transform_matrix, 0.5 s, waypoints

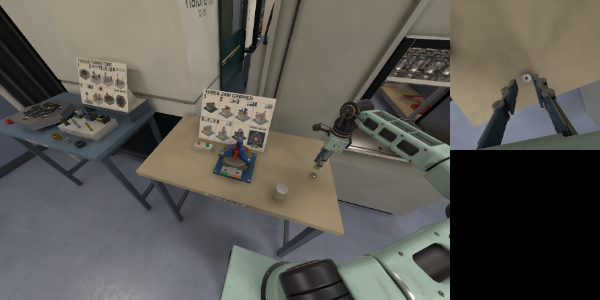R 550 -130 104, 0 0 -100, 99 -16 0, 33. Base. Head 17 47. Camera -4 159 659, 66 20 -73, 30 -95 0
matrix: 0.162 0.987 -0.001 0.550 0.987 -0.162 0.004 -0.130 0.004 -0.002 -1.000 0.104; gripper: 0.033
base: 0.000 0.000 0.000
head: 0.302 0.814

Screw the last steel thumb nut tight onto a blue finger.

matrix: -0.247 0.969 -0.003 0.563 0.969 0.247 0.001 -0.199 0.002 -0.003 -1.000 0.072
head: 0.312 0.815
